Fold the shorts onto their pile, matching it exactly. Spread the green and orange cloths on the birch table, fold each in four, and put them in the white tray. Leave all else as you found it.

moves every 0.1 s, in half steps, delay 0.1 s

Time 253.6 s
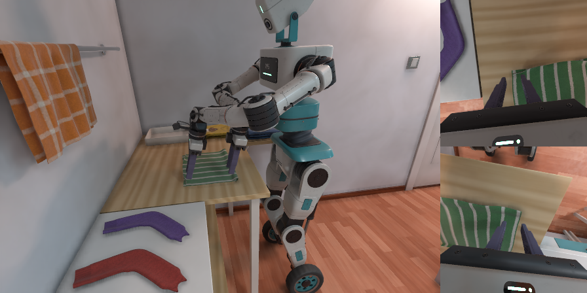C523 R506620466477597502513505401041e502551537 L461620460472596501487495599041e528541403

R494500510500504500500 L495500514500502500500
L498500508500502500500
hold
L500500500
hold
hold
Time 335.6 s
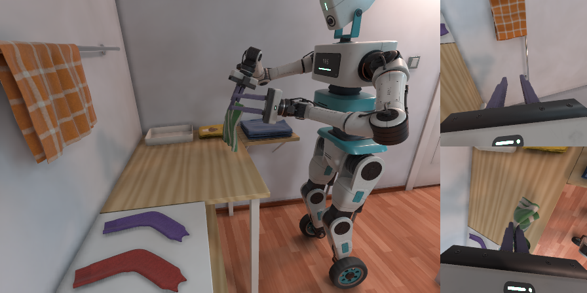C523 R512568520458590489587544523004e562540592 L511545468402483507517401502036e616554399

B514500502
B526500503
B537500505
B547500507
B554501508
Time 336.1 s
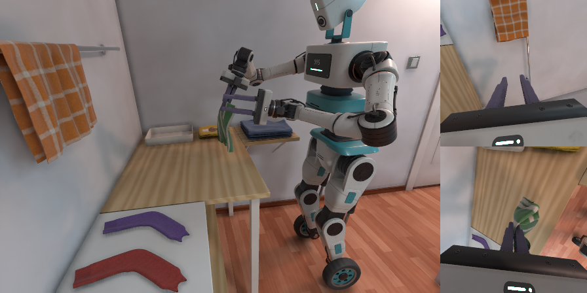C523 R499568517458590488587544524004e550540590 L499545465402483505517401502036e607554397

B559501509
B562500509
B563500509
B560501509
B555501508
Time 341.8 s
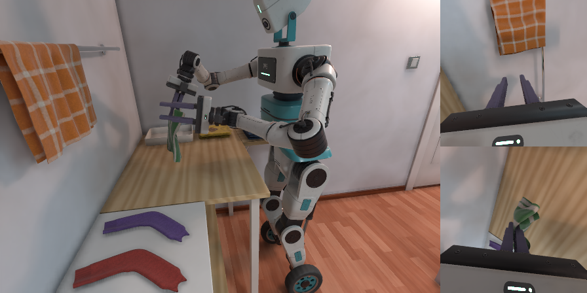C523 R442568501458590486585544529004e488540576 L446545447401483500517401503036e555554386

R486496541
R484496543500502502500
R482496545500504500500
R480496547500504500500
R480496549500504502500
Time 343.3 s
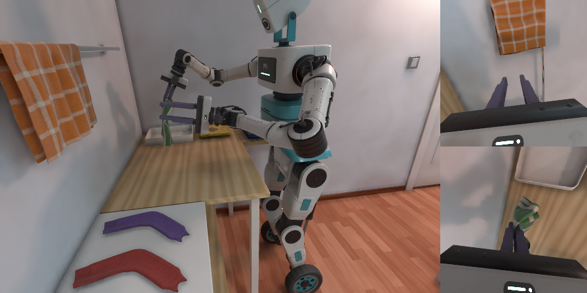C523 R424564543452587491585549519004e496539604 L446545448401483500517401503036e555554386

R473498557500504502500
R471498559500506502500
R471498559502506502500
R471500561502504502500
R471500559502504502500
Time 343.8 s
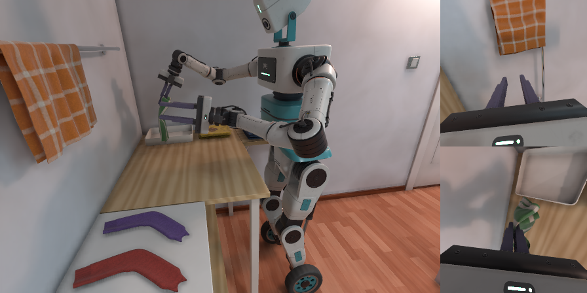C523 R416564559450587493585550516004e499538610 L446545448401483500517401503036e555554386

R471500557500504502500
R471498555500504504500
R471500557
R471500555502504502500
R470498553502504502500
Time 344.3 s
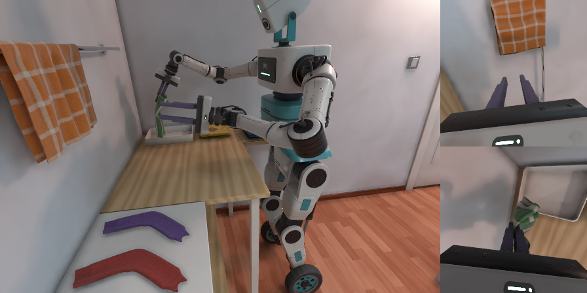C523 R408564576449586495585552513004e502537614 L446545448401483500517401503036e555554386

R470498551502504502500
R470498549502504502500
R472500545502504502500
R472500543
R472500543500504502500
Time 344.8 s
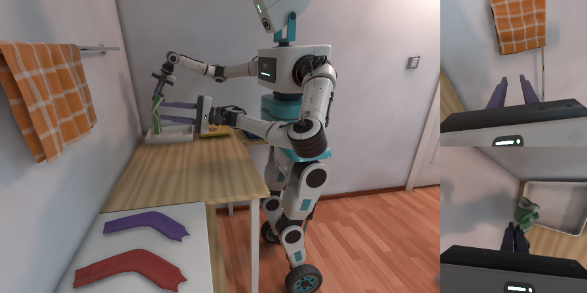C523 R400564590448585498585552511004e501535614 L446545448401483500517401503036e555554386

R474502541
R476506537502504502500
R476506533502504502500
R477508529500504502500
R479510527500504502500
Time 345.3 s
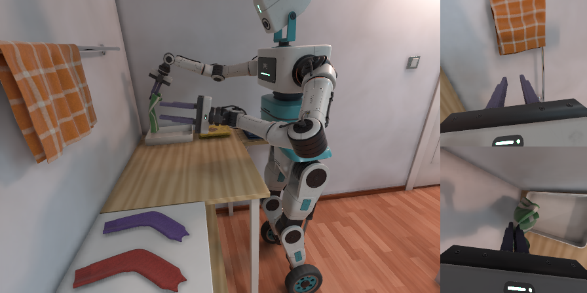C523 R392565601447585500584553509004e498532611 L446545448401483500517401503036e555554386

R487506517
hold
hold
hold
hold
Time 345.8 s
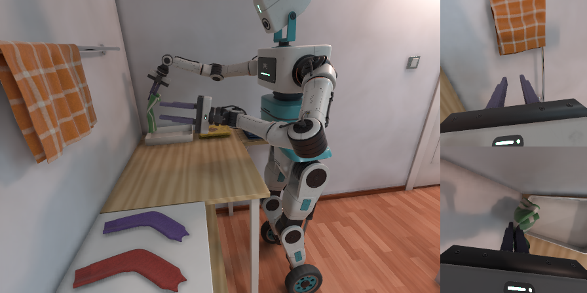C523 R389566604446584501584554508004e497532609 L446545448401483500517401503036e555554386

hold
R502500500
hold
hold
hold
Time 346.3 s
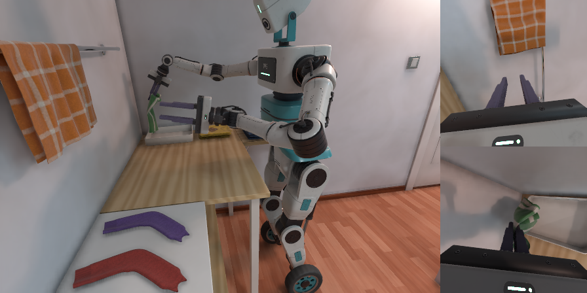C523 R389566604446584501584553507004e497532609 L446545448401483500517401503036e555554386

hold
hold
hold
hold
hold
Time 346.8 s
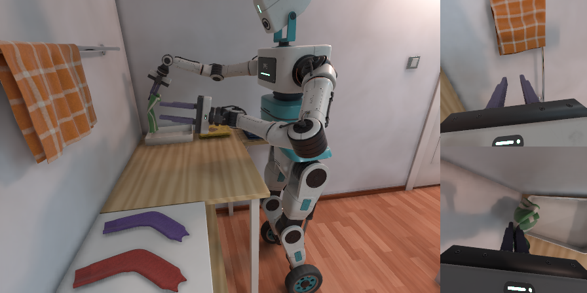C523 R389566604446584501584553507004e497532609 L446545448401483500517401503036e555554386

hold
hold
hold
hold
hold
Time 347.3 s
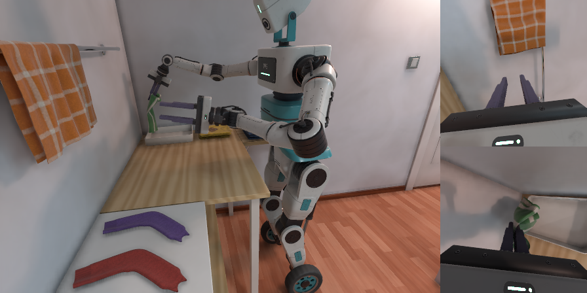C523 R389566604446584501584554507004e497532609 L446545448401483500517401503036e555554386

hold
Re496506494
Re493514488
R500500500e491520482
Re491520480
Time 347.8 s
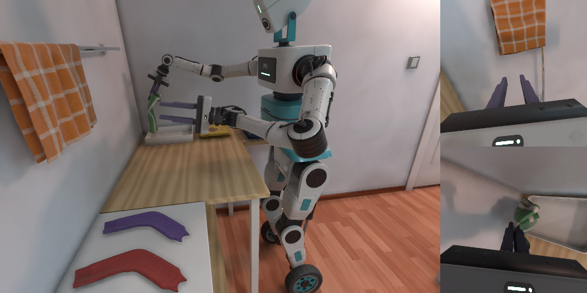C523 R389566604446584501584554507004e497533608 L446545448401483500517401503036e555554386

Re493520480
Re491516480
Re491516478
hold
hold
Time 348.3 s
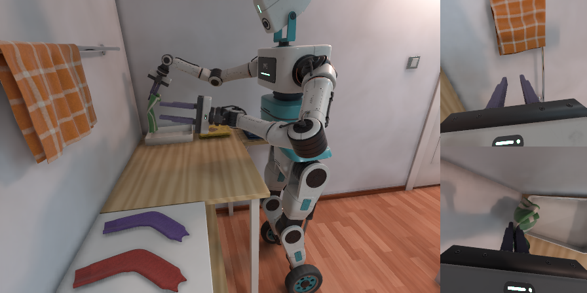C523 R389566604446584501584553507004e495539602 L446545448401483500517401503036e555554386

hold
hold
hold
hold
hold
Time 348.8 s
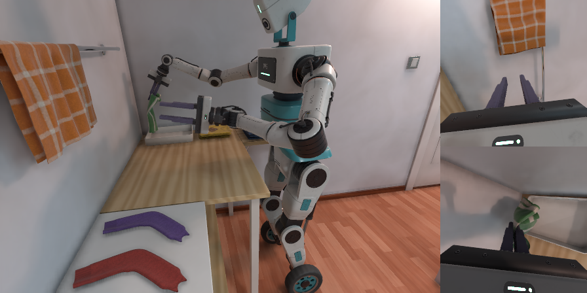C523 R389566604446584501584553507004e495539602 L446545448401483500517401503036e555554386

hold
hold
hold
hold
R492506500500502502500
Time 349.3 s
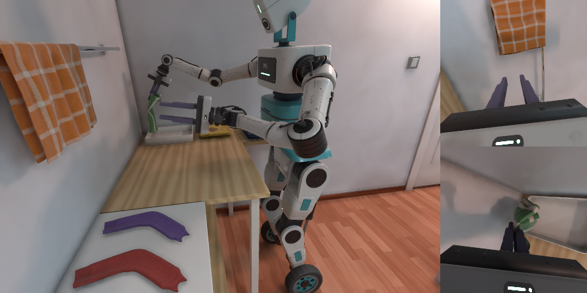C523 R389566604446584501584553507004e495539602 L446545448401483500517401503036e555554386

R482512501498504506500
R476516499498504508500
R476518499500504510500
R480522499500506510500
R486524499498506510500
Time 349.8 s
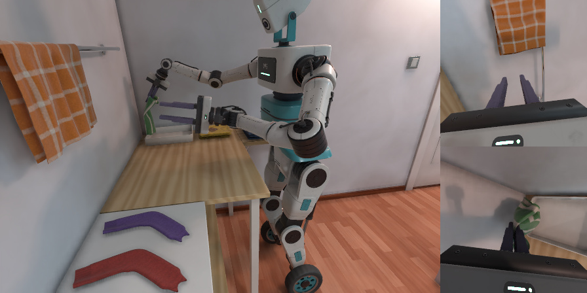C523 R384570604441581502581559504004e495541601 L446545448401483500517401503036e555554386

R494526500
R500526502500500502500
R500524500
R500522500
R500514498
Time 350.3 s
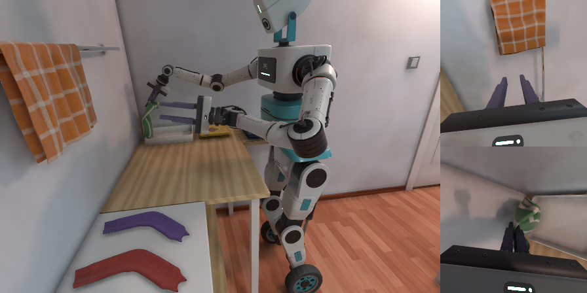C523 R383577604438579503579562503004e496546601 L446545448401483500517401503036e555554386

hold
hold
hold
hold
hold
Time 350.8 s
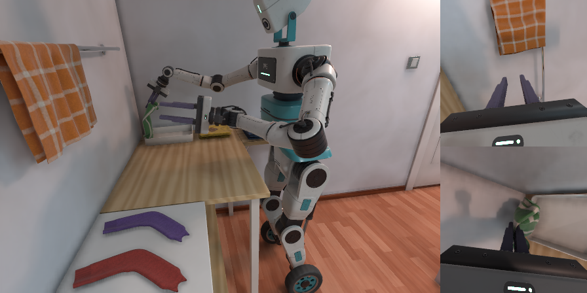C523 R383579604438579503579562503004e497547601 L446545448401483500517401503036e555554386

hold
hold
hold
R508506502500500496500
R516514503500498492500
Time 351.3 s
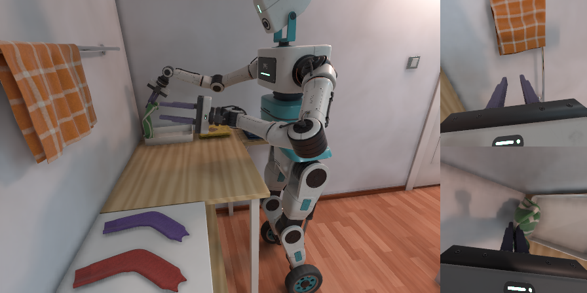C523 R383579604439579503579561503004e497547601 L446545448401483500517401503036e555554386

R520520503502498490500
R522522503501498488500
R522522503499498488500
R524522503500498490500
R526524503500498490500
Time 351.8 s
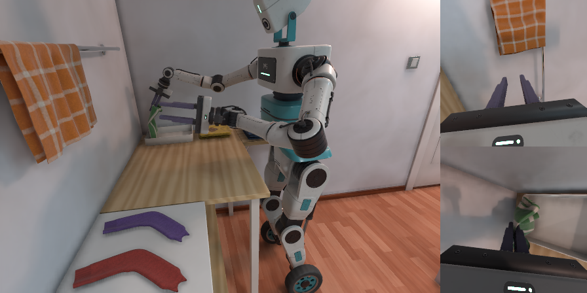C523 R389584605447585502585553505004e497547602 L446545448401483500517401503036e555554386

R526524503500498490500
R524526503502498490500
R526530503502498490500
R526530503500498490500
R526530503500498490500
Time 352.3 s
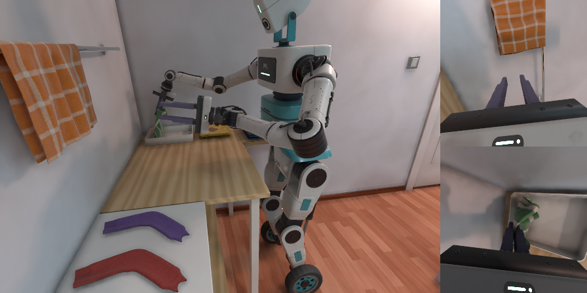C523 R396592606455589502589545507004e499550604 L446545448401483500517401503036e555554386

R526530503502498490500
R526530503502498490500
R526532505502498490500
R526530505500498490500
R526530503500498490500
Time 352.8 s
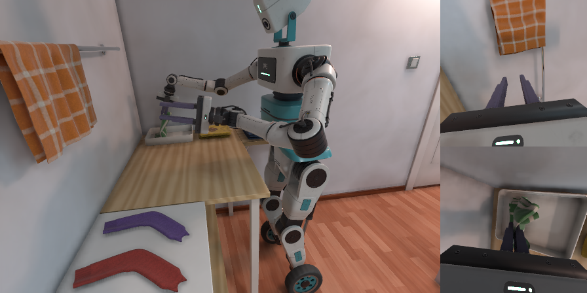C523 R404601607463593502593536509004e502553605 L446545448401483500517401503036e555554386

R524528501502498490500
R524528501502498490500
R526528503501500488500
R524526503501500488500
R522524501502498490500
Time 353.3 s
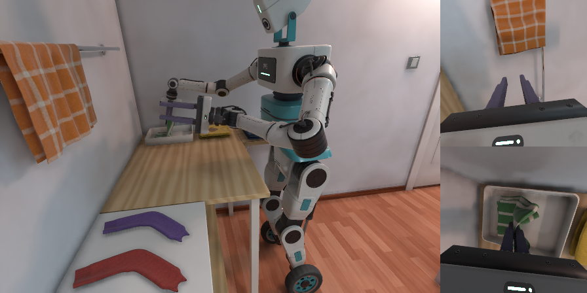C523 R410608608473596503596527510004e503555606 L446545448401483500517401503036e555554386

R522524503502498490500
R520522503500500490500
R518520501500500492500
R516516501502500494500
R510510502502500496500
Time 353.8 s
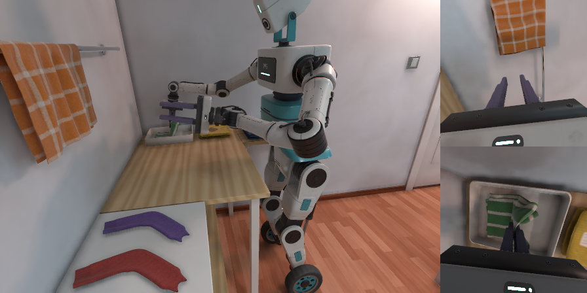C523 R416615608481598503598519512004e504556606 L446545448401483500517401503036e555554386

hold
hold
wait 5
R506506502500500498500
R514512501
R518516503500500498500
